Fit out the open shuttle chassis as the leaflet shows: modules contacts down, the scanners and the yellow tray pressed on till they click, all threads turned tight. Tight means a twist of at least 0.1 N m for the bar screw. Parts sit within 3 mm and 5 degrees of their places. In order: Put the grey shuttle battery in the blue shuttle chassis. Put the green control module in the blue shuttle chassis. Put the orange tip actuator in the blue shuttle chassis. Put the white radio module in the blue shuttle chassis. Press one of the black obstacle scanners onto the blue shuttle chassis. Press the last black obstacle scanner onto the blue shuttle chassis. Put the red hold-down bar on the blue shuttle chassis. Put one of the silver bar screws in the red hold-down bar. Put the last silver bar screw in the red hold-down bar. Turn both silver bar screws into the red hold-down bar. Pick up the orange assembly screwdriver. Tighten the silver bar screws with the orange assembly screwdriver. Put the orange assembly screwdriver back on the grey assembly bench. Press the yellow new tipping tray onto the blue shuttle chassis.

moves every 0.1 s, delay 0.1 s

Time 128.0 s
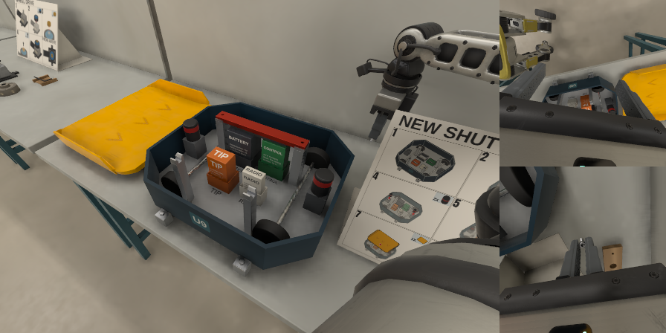C544 R575587370501600500563499577010e605531307 L423523284500600500448500585110e389495227 E468545

R448483507500497500500
R448484507e474510527
R448486507500498500500e470508527
R448486508500498500500e465510527
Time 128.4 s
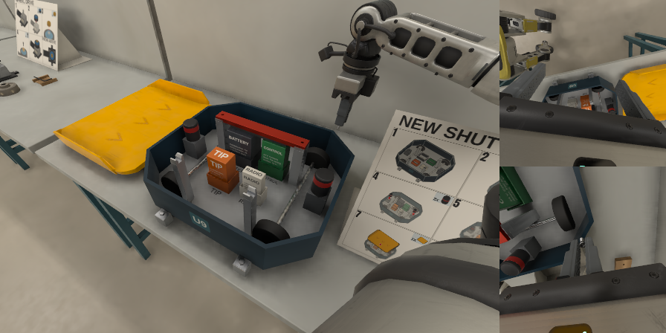C544 R552580373501600500561500580010e594537319 L423523284500600500448500585110e389495227 E468545

R447488507500498500500e463508525
R447489507500498500500
R447490507500498500500
R447492507500498501500e459495518
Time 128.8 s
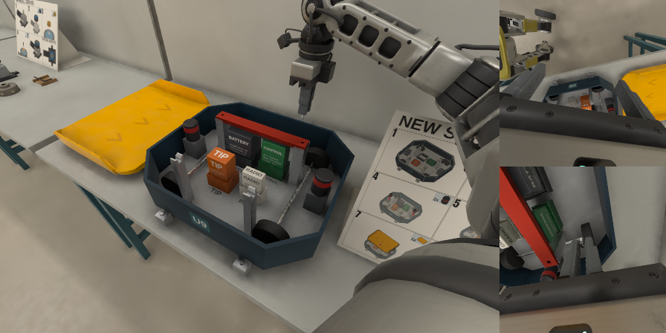C544 R528574377501600500558500581010e576539330 L423523284500600500448500585110e389495227 E468545

R446493507501497501500e457491516
R446493508
R446495508501498500500
R447497508500498500500
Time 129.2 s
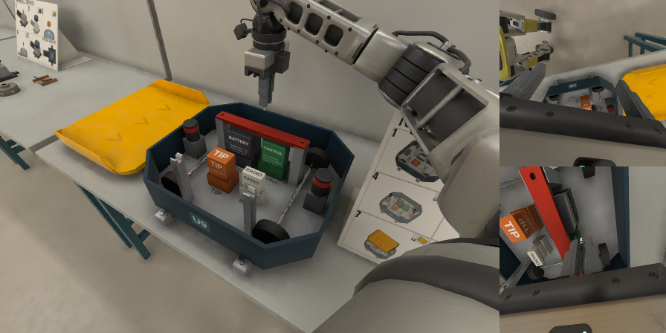C544 R504571380500600500555500583010e555536336 L423523284500600500448500585110e389495227 E468545

R450498507500498500500
R457501505501498500500
R474506504
R490509502
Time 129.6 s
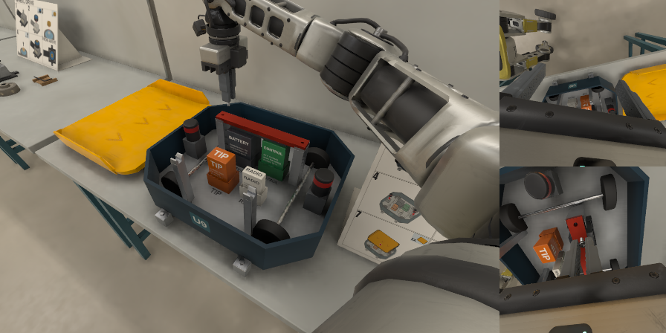C544 R484571383501600500553500585010e536533336 L423523284500600500448500585110e389495227 E468545

R498508501500500501500
hold
R500501500
hold
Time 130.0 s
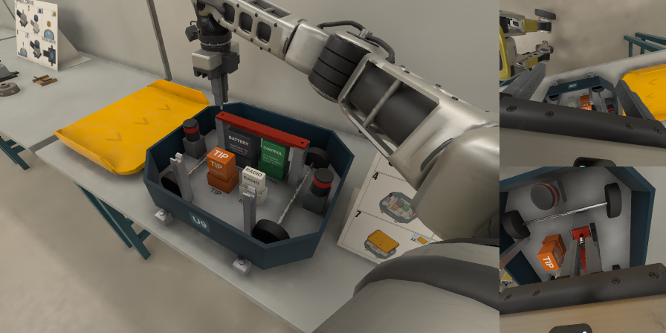C544 R483574383500600500553500585010e536534336 L423523284500600500448500585110e389495227 E468545

hold
hold
R500503500
R499506499
R499508499
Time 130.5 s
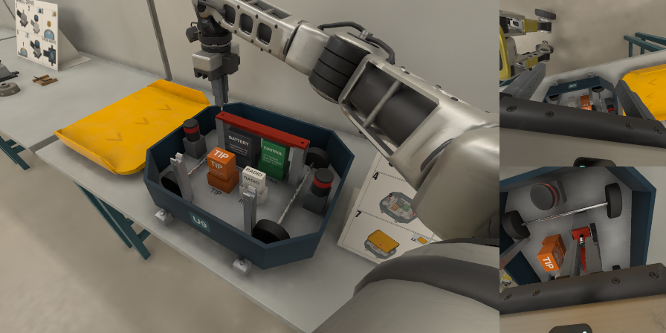C544 R483575383500600500553500585010e536535336 L423523284500600500448500585110e389495227 E468545

R500509500
R501508500
R500506500
R500504500
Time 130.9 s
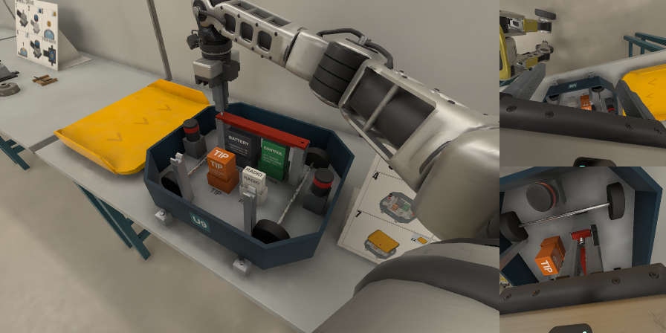C544 R483578383500600500553500585010e536536336 L423523284500600500448500585110e389495227 E468545

hold
R500500500
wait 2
R500501500
R500503500500499500500
R500504500
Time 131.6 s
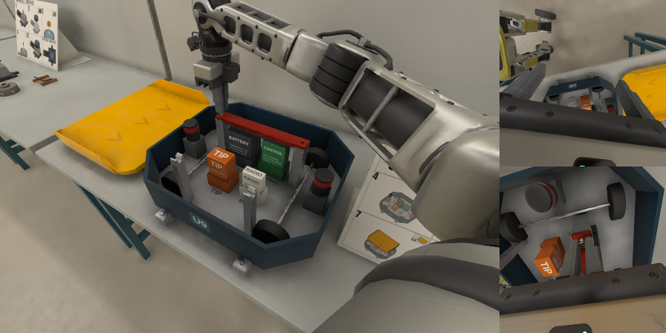C544 R483579383500600500553500585010e536537336 L423523284500600500448500585110e389495227 E468545

R500504500
R500504500
R500503500500500500512
hold
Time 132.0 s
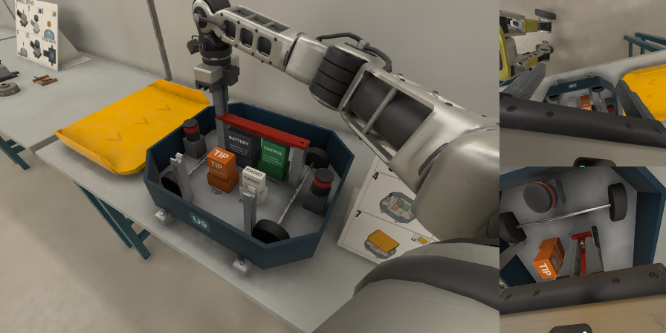C544 R483581383500600500552500585011e536538336 L423523284500600500448500585110e389495227 E468545

hold
hold
R500500500
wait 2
R501491500
R505483499500502500500
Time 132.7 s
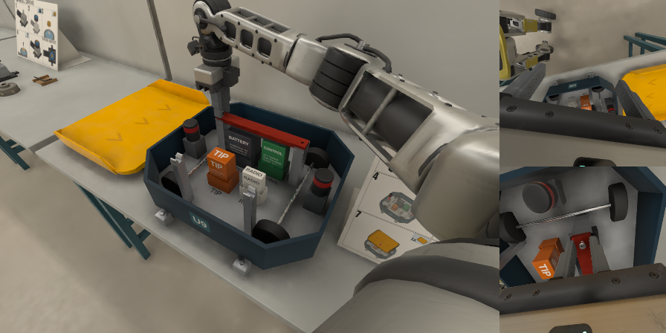C544 R483581383500600500552500585022e536537336 L423523284500600500448500585110e389495227 E468545

R522483497500507499500
R540489495499512499500
R550494493499515499500
R554498492499517499500e552501496
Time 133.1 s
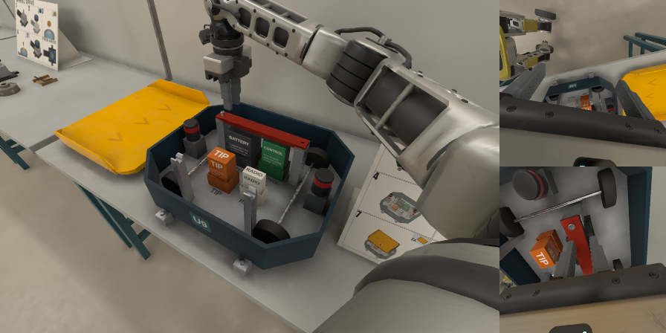C544 R495574381501600499563500578022e551537336 L423523284500600500448500585110e389495227 E468545

R555499491498517499500e552497492
R555499491498517499500
R555499492498517498500
R554499492498517498500
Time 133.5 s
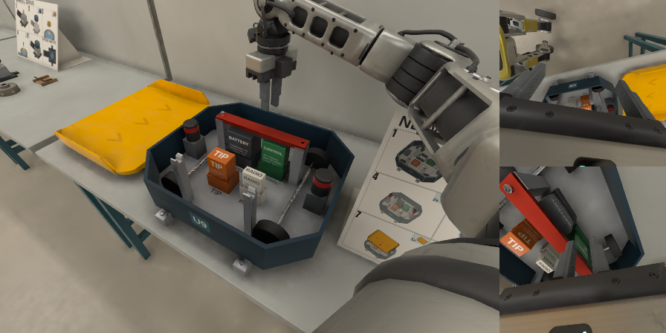C544 R519574377502600498581500559022e573536331 L423523284500600500448500585110e389495227 E468545

R554499492498517499500
R554500491498516499500
R554501490498517499500
R553502489498517500500
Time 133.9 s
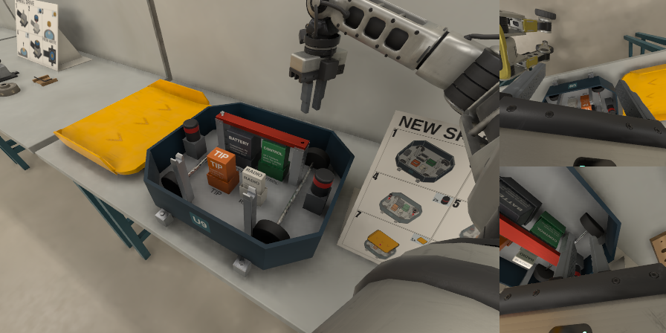C544 R543574373503600494593500536022e590535322 L423523284500600500448500585110e389495227 E468545

R553504488498517500500
R553505487498517499500
R552507486498518499500
R552509485498518500500
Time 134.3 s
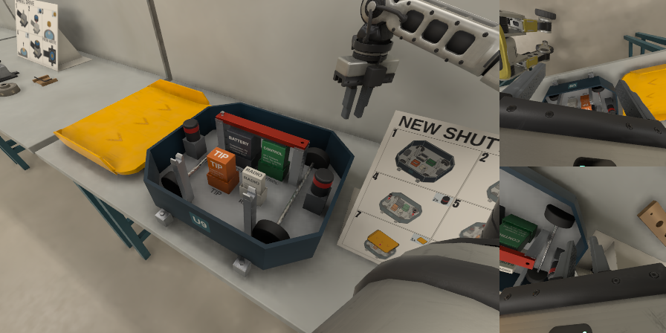C544 R567576368501600491599500510022e604531309 L423523284500600500448500585110e389495227 E468545

R551511484498518500500
R550512483498518500500
R549513481498518500500
R548515480498517500500e513491474
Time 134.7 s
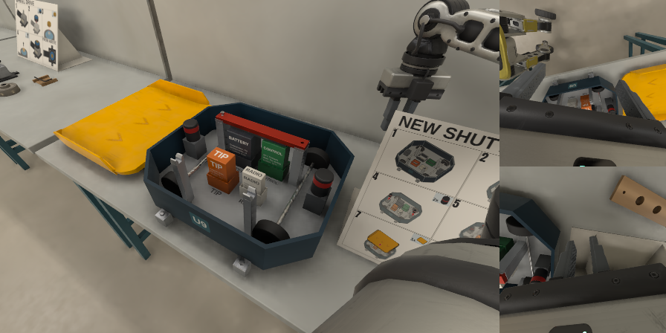C544 R589581360498599488598500482022e612525295 L423523284500600500448500585110e389495227 E468545

R547516480498517500500
R547517480499518500500
R547518479499518500500
R546518479498518501500
